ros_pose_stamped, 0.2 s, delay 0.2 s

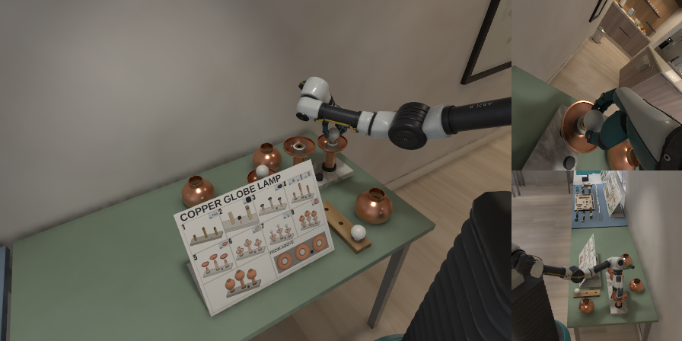R 432 -574 194, 0 0 -100, -81 -59 0, 37, tips 15 19 124, 24 71 125, 6 71 125, -10 43 56, -22 41 51. Base. Camera 467 458 857, 19 -75 -64, -98 -21 -5
pose: {position: {x: 0.4325, y: -0.5745, z: 0.1937}, orientation: {x: -0.891, y: 0.454, z: -0.001, w: 0.000}}
gripper: {position: 0.0371}
thumb: {thumb_x: 0.0153, thumb_y: 0.0190, thumb_z: 0.1242}
index: {index_x: 0.0238, index_y: 0.0711, index_z: 0.1249}
middle: {middle_x: 0.0064, middle_y: 0.0711, middle_z: 0.1249}
ring: {ring_x: -0.0102, ring_y: 0.0428, ring_z: 0.0562}
little: {little_x: -0.0218, little_y: 0.0415, little_z: 0.0512}
base: {forward: 0.0000, left: 0.0000, turn_left: 0.000}

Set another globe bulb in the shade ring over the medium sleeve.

pose: {position: {x: 0.4327, y: -0.5746, z: 0.1925}, orientation: {x: -0.954, y: 0.301, z: 0.001, w: 0.002}}
gripper: {position: 0.0505}
thumb: {thumb_x: 0.0152, thumb_y: 0.0133, thumb_z: 0.1243}
index: {index_x: 0.0243, index_y: 0.0787, index_z: 0.1250}
middle: {middle_x: 0.0063, middle_y: 0.0797, middle_z: 0.1249}
ring: {ring_x: -0.0102, ring_y: 0.0418, ring_z: 0.0582}
little: {little_x: -0.0210, little_y: 0.0406, little_z: 0.0520}
